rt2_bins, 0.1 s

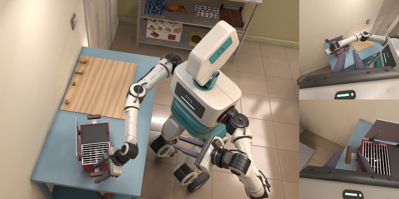R 683 -16 111, 52 -29 -81, -47 -88 2, 66. L 409 189 443, 20 -85 -49, -91 -35 23, 30. Base. Camera 892 489 1434, -42 -43 -80, -79 61 8

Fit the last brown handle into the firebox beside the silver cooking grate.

0 127 128 139 128 128 128 123 128 128 128 128 128 128 196 128 128 128
